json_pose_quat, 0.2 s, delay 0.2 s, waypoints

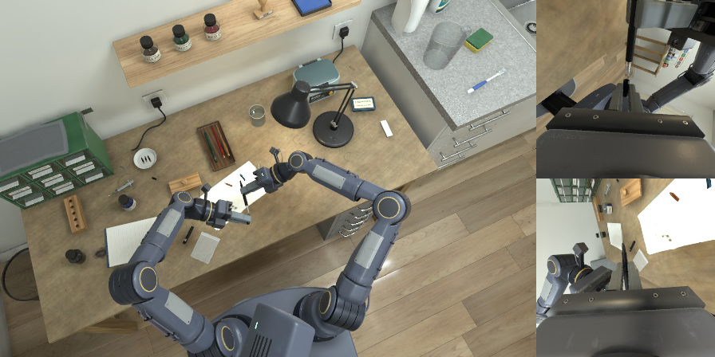R 509 -8 168, -2 86 -50, 0 -50 -86, 9. L 407 14 171, -29 -83 -48, 0 -50 87, 10. Base. Camera 27 13 1416, 37 -8 -92, -25 -97 -2
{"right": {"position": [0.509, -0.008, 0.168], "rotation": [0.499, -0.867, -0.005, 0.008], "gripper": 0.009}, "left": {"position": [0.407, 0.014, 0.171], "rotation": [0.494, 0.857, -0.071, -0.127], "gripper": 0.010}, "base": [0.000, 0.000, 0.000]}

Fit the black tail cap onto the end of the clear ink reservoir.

{"right": {"position": [0.509, -0.008, 0.167], "rotation": [0.502, -0.865, -0.002, 0.004], "gripper": 0.000}, "left": {"position": [0.417, 0.014, 0.170], "rotation": [0.496, 0.856, -0.070, -0.128], "gripper": 0.000}}
